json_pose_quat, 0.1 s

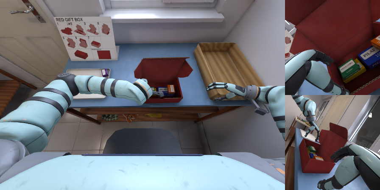R 350 -363 904, 6 54 -84, 58 67 47, 59, tips 13 3 104, 18 75 105, 4 76 105. L 394 -22 871, 4 -17 -98, -99 -12 -2, 73, tips 13 4 105, 18 -82 106, 3 -82 105. Base. Head 0 56. Camera 129 -2 1341, 44 0 -90, 0 -100 0
{"right": {"position": [0.350, -0.363, 0.904], "rotation": [0.059, -0.300, -0.911, -0.278], "gripper": 0.059, "thumb": [0.013, 0.003, 0.104], "index": [0.018, 0.075, 0.105], "middle": [0.004, 0.076, 0.105]}, "left": {"position": [0.394, -0.022, 0.871], "rotation": [0.053, 0.745, -0.662, 0.071], "gripper": 0.073, "thumb": [0.013, 0.004, 0.105], "index": [0.018, -0.082, 0.106], "middle": [0.003, -0.082, 0.105]}, "base": [0.000, 0.000, 0.000], "head": [0.001, 0.977]}

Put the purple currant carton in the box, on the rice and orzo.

{"right": {"position": [0.350, -0.362, 0.904], "rotation": [0.059, -0.300, -0.911, -0.277], "thumb": [0.013, 0.004, 0.104], "index": [0.018, 0.075, 0.106], "middle": [0.004, 0.075, 0.105]}, "left": {"position": [0.390, 0.031, 0.869], "rotation": [0.052, 0.754, -0.652, 0.065], "gripper": 0.074, "middle": [0.003, -0.083, 0.106]}}
